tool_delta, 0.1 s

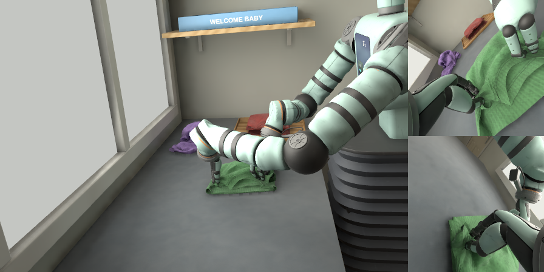R 133 486 999, 0 100 1, -83 0 -56, 4, tips 12 24 104, 18 40 105, 3 41 106. L -5 488 1003, 0 100 0, -2 0 -100, 0, tips 17 -39 102, 18 -54 104, 5 -40 104. Base. Camera 1290, -3 32 95, 100 9 0

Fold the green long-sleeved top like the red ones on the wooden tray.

R500500500500500500520t501496500i500520501m501518500 L500500500500500500524t495520503i500495501m499481502 B500500500
